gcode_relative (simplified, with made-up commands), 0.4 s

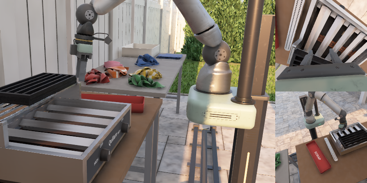R 533 285 217, 10 8 -99, -54 84 2, 58. Camera 111 1259 441, 20 -95 -26, -98 -21 3

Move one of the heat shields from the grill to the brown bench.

G91 G1 X-36.8 Y-19.9 Z-13.7 A-1.0 B0.5 C-16.0 S57.8
